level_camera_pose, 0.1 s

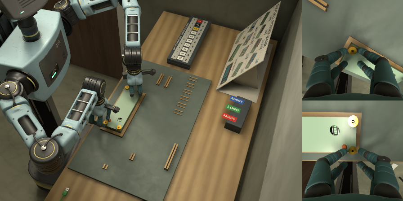R -208 1131 749, 0 100 0, -37 0 -93, 24, tips 19 -20 131, 19 20 131, -19 21 131, -19 -21 131. L -72 1134 907, 0 100 0, 13 0 -99, 24, tips 19 20 131, 19 -20 131, -19 -20 131, -19 20 131. Base. Camera 1199, 0 80 60, 100 0 0
R448783437500600500463500407024t500500500i500500500m500500500r500500500 L482784477500600500513500401024t500500500i500500500m500500500r500500500 B500500500

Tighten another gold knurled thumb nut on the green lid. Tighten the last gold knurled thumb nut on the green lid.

R448783434500600500521500402025 L483784474500600500565500424024m500501500
